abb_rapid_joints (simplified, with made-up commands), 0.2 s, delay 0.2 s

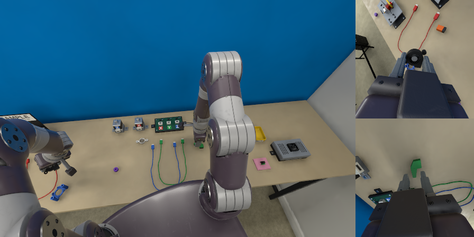R joints 16 34 16 123 -1 7 94, 350 -271 43, 0 0 -100, -95 33 0, 32. L joints 10 5 48 100 -80 33 86, 422 372 151, 21 58 -79, 45 -77 -45, 45. Torso joints 780. Base. Camera 12 -27 769, 57 -22 -79, -37 -93 0
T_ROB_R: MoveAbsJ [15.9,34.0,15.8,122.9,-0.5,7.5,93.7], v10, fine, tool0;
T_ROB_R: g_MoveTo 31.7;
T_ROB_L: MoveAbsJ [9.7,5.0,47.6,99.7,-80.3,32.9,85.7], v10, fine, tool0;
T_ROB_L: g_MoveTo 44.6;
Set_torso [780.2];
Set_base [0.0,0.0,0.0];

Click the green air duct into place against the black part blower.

T_ROB_R: MoveAbsJ [15.8,37.1,17.4,121.2,-0.9,4.3,94.1], v80, fine, tool0;
T_ROB_L: g_MoveTo 34.7;
